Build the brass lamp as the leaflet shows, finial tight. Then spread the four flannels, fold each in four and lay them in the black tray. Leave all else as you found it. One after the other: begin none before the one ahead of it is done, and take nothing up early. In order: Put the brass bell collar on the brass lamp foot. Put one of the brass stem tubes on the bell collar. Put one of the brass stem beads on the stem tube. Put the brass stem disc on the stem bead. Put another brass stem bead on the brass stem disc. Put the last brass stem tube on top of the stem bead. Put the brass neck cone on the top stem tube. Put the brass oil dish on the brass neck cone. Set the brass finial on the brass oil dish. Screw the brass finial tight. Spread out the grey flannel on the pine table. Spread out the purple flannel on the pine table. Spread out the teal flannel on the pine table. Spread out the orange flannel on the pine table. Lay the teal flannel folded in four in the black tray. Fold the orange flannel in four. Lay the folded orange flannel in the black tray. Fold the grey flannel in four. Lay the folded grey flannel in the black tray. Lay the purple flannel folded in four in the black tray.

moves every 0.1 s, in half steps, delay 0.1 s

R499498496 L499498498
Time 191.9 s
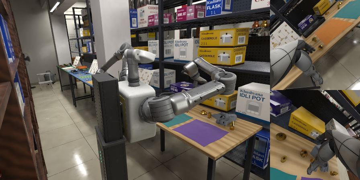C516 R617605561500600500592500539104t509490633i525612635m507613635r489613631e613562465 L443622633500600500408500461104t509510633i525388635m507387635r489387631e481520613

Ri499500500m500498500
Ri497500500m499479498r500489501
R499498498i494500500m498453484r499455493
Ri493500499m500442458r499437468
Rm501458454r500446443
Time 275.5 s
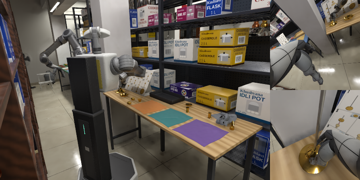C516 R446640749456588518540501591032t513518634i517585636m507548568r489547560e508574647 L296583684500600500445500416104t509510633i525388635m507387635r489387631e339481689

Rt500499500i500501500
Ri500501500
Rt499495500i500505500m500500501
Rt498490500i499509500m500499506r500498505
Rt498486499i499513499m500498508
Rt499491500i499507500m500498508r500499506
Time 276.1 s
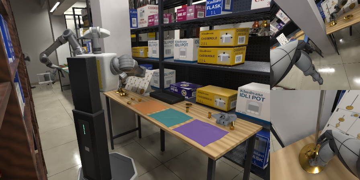C516 R446641749456588518540502591043t512511634i517593636m507547571r489546563e508574647 L296583684500600500445500416104t509510633i525388635m507387635r489387631e339481689

Rt499497500i499501500m500500506r500499506
Rm500501504r500499505
Rt500502500m500501503r500499504
hold
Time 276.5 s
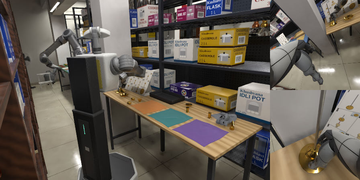C516 R446641749456588518540502591050t511505634i516596636m507547579r489544570e508574647 L296583684500600500445500416104t509510633i525388635m507387635r489387631e339481689

hold
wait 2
Re494528490
R499498496e486556482
Re480564478
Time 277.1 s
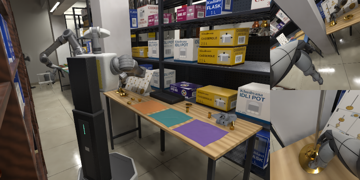C516 R446641749456588518540502591049t511506634i516596636m507547580r489544571e507580645 L296583684500600500445500416104t509510633i525388635m507387635r489387631e339481689

R501498497e475562475
Re469560476
Re463558476
Re456552476
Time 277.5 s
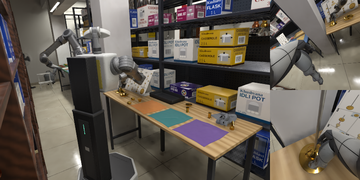C516 R446641749456588517540502592049t511506634i516596636m507547580r489544571e502593640 L296583684500600500445500416104t509510633i525388635m507387635r489387631e339481689

Re453548478
Re446544478
R503494497t500502500i500499500e452534482
R514482492t501506500i500496500e489514489
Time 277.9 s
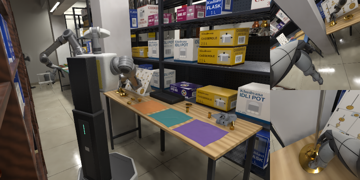C516 R446641749456588517540502592049t511506634i516596636m507547580r489544571e492603635 L296583684500600500445500416104t509510633i525388635m507387635r489387631e339481689

R526470485t501509501i500492500e533496498
R543452479t501510501i500490500e570478503
R553440471t500503500i500496500e591466501
R552440458500502500500t500501500i500496500e600458497
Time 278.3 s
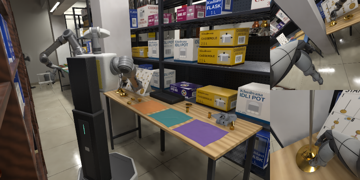C516 R453633746456588518541501591035t513516635i516587636m507547580r489544571e505600633 L296583684500600500445500416104t509510633i525388635m507387635r489387631e339481689

R548444447499504498500t500500499i500497500e601450494
R545446439497506497500t500501500e600440493
R544448437497506497500t500502500e593436489
R546448437497506497500i501496500e576452481
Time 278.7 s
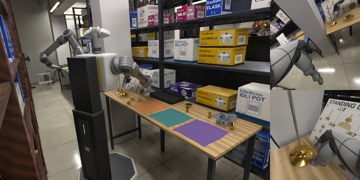C516 R464622734459589520545500589033t513516634i516584636m507547580r489544571e527589630 L296583684500600500445500416104t509510633i525388635m507387635r489387631e339481689

R545448435497506497500t500507499i501491499m500500498r500500498e561470474
R545450435497506497500t500499500i500500499m500500501r500499500e552480473
R548454436497508497500t500499500i499503500m500500501r500500501e548482470
R553462438497508497500m500500501e548486464
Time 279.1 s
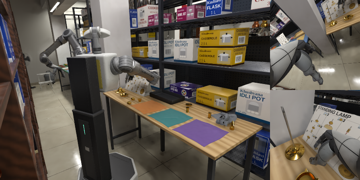C516 R474611721463590522550500587028t513519634i517580635m507547580r489543570e540585623 L296583684500600500445500416104t509510633i525388635m507387635r489387631e339482689

R557472439497510499500
R564480438498510501500
R568484439500512500500
R567486437500512500500e544496442
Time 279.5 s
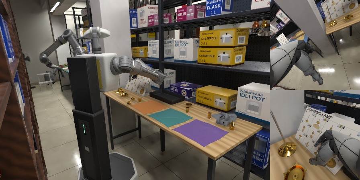C516 R487605708465590524556499583032t513518634i516583636m507547580r489544572e551583612 L296583684500600500445500416104t509510633i525388635m507387635r489387631e339481689

R566486437497512499500e541496441
R568486439498512501500e540490439
R568486439498512501500e541488434
R568486439498512501500e538486433
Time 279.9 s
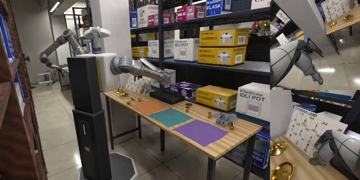C516 R502602695468590528564499577032t513518634i516583636m507547580r489544572e560582597 L296583684500600500445500416104t509510633i525388635m507387635r489387631e339482689

R568486439500512500500e535484430
R568490439500512500500e531486425
R568496439498512501500e526486425
R566500439498514501500e524484424
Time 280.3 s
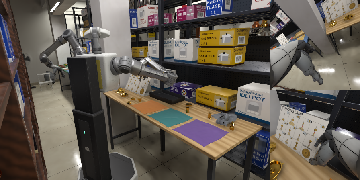C516 R517600682470590531571500571032t513518634i516583636m507547580r489544572e568579580 L296583684500600500445500416104t509510633i525388635m507387635r489387631e339482689

R567500441500514500500e520484421
R568500439499512498500e517478418
R568502439499512498500e514478415
R569502440500514500500
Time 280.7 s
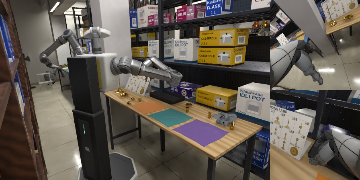C516 R532600670474591533578499563032t513518634i516583636m507547580r489544572e571574562 L296583684500600500445500416104t509510633i525388635m507387635r489387631e339482689

R569504440498514501500
R569504440500514500500
R566502439500512500500
R566502439500512500500e492474419
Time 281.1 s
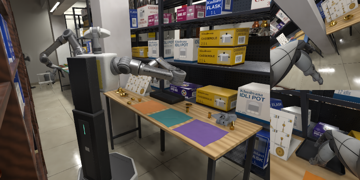C516 R547601657477591536584500555032t513518634i516583636m507547580r489544572e572567543 L296583684500600500445500416104t509510633i525388635m507387635r489387631e339482689

R568502439500514500500e487478423
R568504439500514500500e486468426
R564506440500514500500
R560510435500514500500
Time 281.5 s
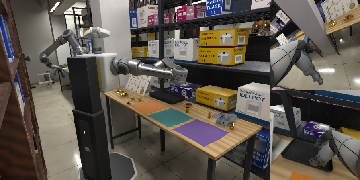C516 R562602644480590538589500546032t513518634i516583636m507547580r489544572e569559526 L296583684500600500445500416104t509510633i525388635m507387635r489387631e339482689

R552516430500512500500
R544520427499512498500
R541524424499514498500
R540526422500514500500
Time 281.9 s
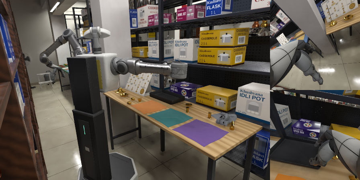C516 R574606629484591539593500538032t513518634i516583636m507547580r489544572e564545512 L297583684500600500445500416104t509510633i525388635m507387635r489387631e339482689

R541526424500514500500e475432463
R541526424500512500500e475430475
R540526422498512501500e477430479
R538528423498512501500e474476467
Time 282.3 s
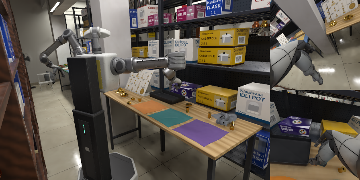C516 R583612613488590541596500529032t513518634i516583636m507547580r489544572e558529505 L297583684500600500445500416104t509510633i525388635m507387635r489387631e339482689

R539528420499514498500e466524442
R541528419499514498500e464540441
R539528420500514500500e465530449
R538530423500514500500
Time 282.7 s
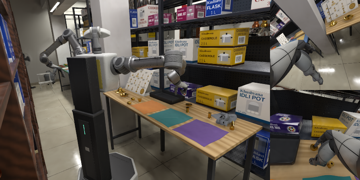C516 R592618596492590542598500519032t513518634i516583636m507547580r489544572e551535493 L296583684500600500446500416104t509510633i525388635m507387635r489387631e339482689

R535532426500512500500
R525542432500508500500
R515556440
R508568454499502498500
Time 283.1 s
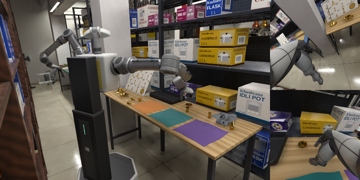C516 R599627581495590542599500512032t513518634i516583636m507547580r489544572e545539487 L297583684500600500445500416104t509510633i525388635m507387635r489387631e339482689

R502572467
R499560486
R499542496
R499522498
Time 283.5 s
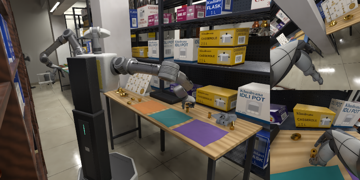C516 R599641575495590543599500512032t513518634i516583636m507547580r489544572e544550485 L297583684500600500445500416104t509510633i525388635m507387635r489387631e339482689

hold
hold
hold
hold
R497498499
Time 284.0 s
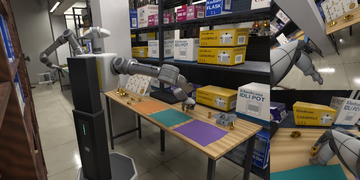C516 R599643575496591542599500511032t513518634i516583636m507547580r489544572e544551485 L297583684500600500445500416104t509510633i525388635m507387635r489387631e339482689

hold
R498498501
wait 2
Rt500501500i500499500
R501500497t501505500i500496500
Rt501506500i500495500
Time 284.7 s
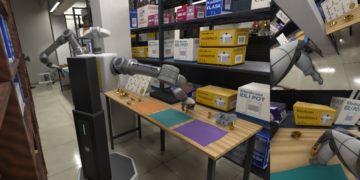C516 R600643575496591542599500511030t513519634i516582636m507547580r489544572e544551486 L297583684500600500445500416104t509510633i525388635m507387635r489387631e339482689

Ri500494500
R499498498t500504500i500494500
Rt500503500i500494500
Rt501504500i500494500
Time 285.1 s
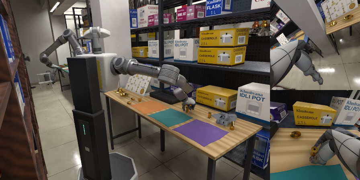C516 R600643575496591542599500511020t514525634i516575636m507547580r489544572e544551486 L297583684500600500445500416104t509510633i525388635m507387635r489387631e339482689

Rt501504500i500494500
Rt501504500i500494500
Rt500504500i500494500
Rt501504500i501494500
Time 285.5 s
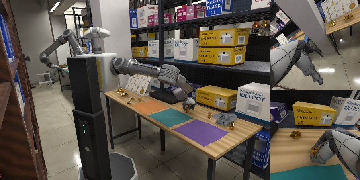C516 R600643575496591542599500511013t515529634i516569636m507547580r489544572e544551486 L297583684500600500445500416104t509510633i525388635m507387635r489387631e339482689

Rt501504500i501493500
Rt501504500i501495500
Rt500501500i500497499
Rt501507498i501492497m500500499r500500499
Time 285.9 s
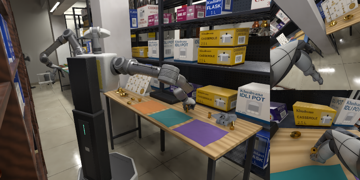C516 R600643575496591542599500511008t515531635i517564636m507547580r489544572e544551486 L297583684500600500445500416104t509510633i525388635m507387635r489387631e339482689

Rt501514496i502486495m500500496r500500497
Rt502518494i503483493e488522492
Rt502517495m500500497r500500497e474548482
R499498498500500500500t502518495i503483494m500500497r500500497e467562481
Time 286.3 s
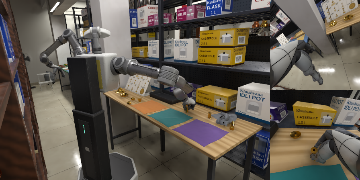C516 R600643575495591542599500511007t516532634i517563635m507547576r489544569e541556484 L297583684500600500445500416104t509510633i525388635m507387635r489387631e339481689

Rt502517495m500500497r500500497e460572481
Rt501518495m500500497r500500497e458578486
Rt501517495m500500497r500501497e456580492
R499490498t501517495m500500497r500501497e462566496
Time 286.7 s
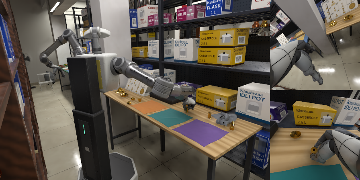C516 R600643575495591542599500512007t516533634i518563636m507547573r489544565e532572481 L297583684500600500445500416104t509510633i525388635m507387635r489387631e339482689

R497474499t502517495m500500497r500501497e479526495
R497454503t502517495m500500497r500501497e498488494
R496434510t502517495m500501497e509470494
R491428521500498500500t502517495r500501498
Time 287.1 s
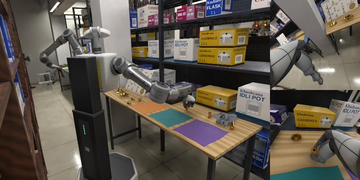C516 R599634576496591542599500511007t516533634i518563636m507548569r489546561e530573479 L297583684500600500445500416104t509510633i525388635m507387635r489387631e339481689

R486432540500494500500t502517495
R481438555500492500500t502517495
R479440562500492500500t502517495
R477444563500492500500t502517495
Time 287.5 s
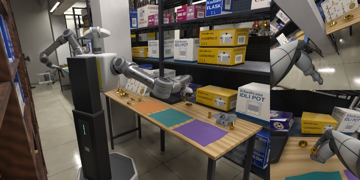C516 R596620587494591542599499516007t516533634i518563636m507548568r489546560e537567483 L297583684500600500445500416104t509510633i525388635m507387635r489387631e339481689

R474448564502492499500t502517495
R470452566502490499500
R464456568501488502500
R461462569501488502500
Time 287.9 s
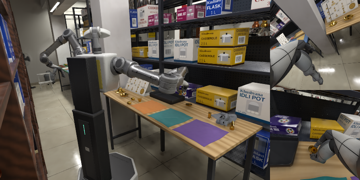C516 R589610602491591541597499523007t516533634i518563636m507548568r489546560e547563491 L297583684500600500445500416104t509510633i525388635m507387635r489387631e339481689

R459464570500488500500
R458466568500488500500
R458466568500488500500e542498557
R460464567502488499500e539504560
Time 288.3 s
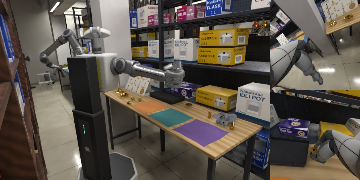C516 R580603618487591540595499532007t516533634i518563636m507548568r489546560e556560502 L297583684500600500445500416104t509510633i525388635m507387635r489387631e339482689

R460464567503488501500
R460466567501488502500
R458466568500488500500
R456466567500488500500
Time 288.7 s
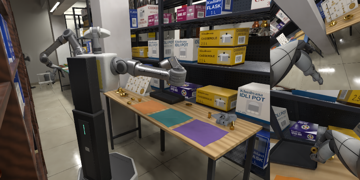C516 R571596633484591539592499540007t516533634i518563636m507548568r489546560e565561517 L297583684500600500445500416104t509510633i525388635m507387635r489387631e339482689

R450468565500488500500e531512578
R445472563503488501500
R440474560503488501500
R438476557500488500500
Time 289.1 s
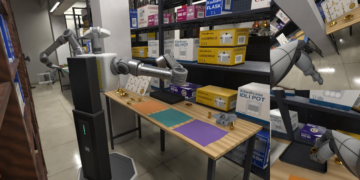C516 R559590648480591537588499548007t516533634i518563636m507548568r489546560e571565534 L297583684500600500445500416104t509510633i525388635m507387635r489387631e339482689

R438476557500488500500
R438476557500488500500
R438476557503488501500
R438478557503488501500e499520591
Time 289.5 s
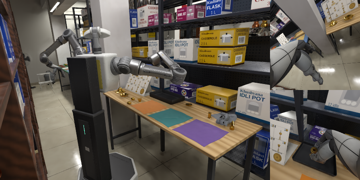C516 R546585661477591535583499555007t516533634i518563636m507548568r489546560e573568554 L296583684500600500445500416104t509510633i525388635m507387635r489387631e339482689

R438478557500488500500e495518597
R438476557500486500500
R438476557501486502500
R440478556501488502500
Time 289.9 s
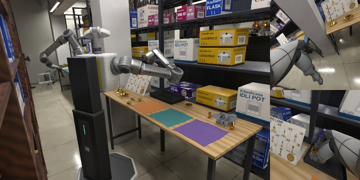C516 R532581674473591533577500563007t516533634i518563636m507548568r489546560e572570575 L296583684500600500445500416104t509510633i525388635m507387635r489387631e339482689

R438476557502488499500
R440476556502488499500e476498587
R440478556502488499500e471498585
R438480555500488500500e470494581
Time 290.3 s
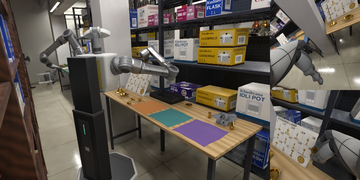C516 R518576687471591530571499570007t516533634i518563636m507548568r489546560e567568594 L296583684500600500445500416104t509510633i525388635m507387635r489387631e339482689

R438482555501488502500
R436484555503488501500
R438486555503488501500
R438486555502488499500e458494568
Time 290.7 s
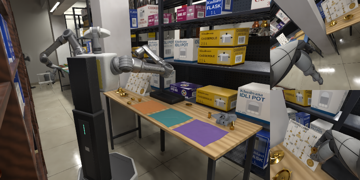C516 R504573700468591527564500577007t516533634i518563636m507548568r489546560e559566610 L296583684500600500445500416104t509510633i525388635m507387635r489387631e339481689

R438486555502488499500
R436486555501490502500
R435486554501488502500
R437486553503488501500e451490556
